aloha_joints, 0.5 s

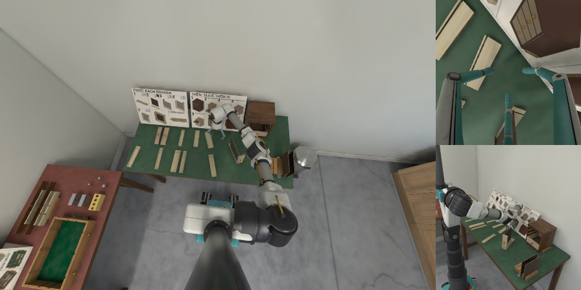R joints 60 -1 -63 42 -130 84 -72, 619 70 40, 0 0 -100, 34 -94 0, 76, tips 0 -45 200, 38 22 200, -38 22 199. Torso joints 479. Base. Camera 38 -7 1180, 39 5 -92, 12 -99 -1
[1.049, -0.011, -1.091, 0.735, -2.271, 1.470, -1.262, 0.43, 0.000, -0.045, 0.200, 0.038, 0.022, 0.200, -0.038, 0.022, 0.199, 0.479, 0.000, 0.000, 0.000]

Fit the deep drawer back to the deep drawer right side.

[1.046, 0.003, -1.090, 0.751, -2.266, 1.472, -1.263, 0.44, 0.000, -0.045, 0.200, 0.038, 0.022, 0.200, -0.039, 0.022, 0.199, 0.479, -0.002, 0.064, 0.011]
